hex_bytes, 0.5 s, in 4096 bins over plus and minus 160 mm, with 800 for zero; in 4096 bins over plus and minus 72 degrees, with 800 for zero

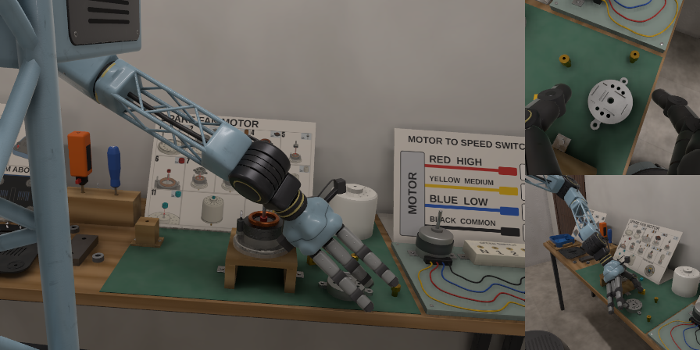R 194 436 797, 66 71 23, 34 -1 -94, 109, tips 0 -68 176, 30 125 157, 0 65 178, -30 125 157. Base. Camera 1285, 2 32 95, 100 -6 0

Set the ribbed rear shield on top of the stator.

72A7F88DD7F48068145D580085E8088008008008007B2803800800800800800800
